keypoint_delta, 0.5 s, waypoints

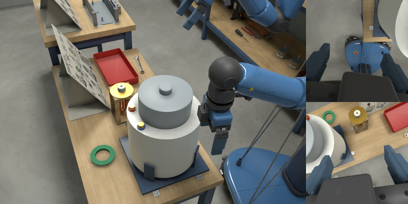R 117 516 974, -56 82 -10, -17 0 99, 94. L 169 639 530, 0 100 0, -17 0 99, 94. Base. Camera 1691, 1 69 72, 100 -1 0

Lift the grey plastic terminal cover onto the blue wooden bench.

R499499500503502500503501500 L501500500 B524462555
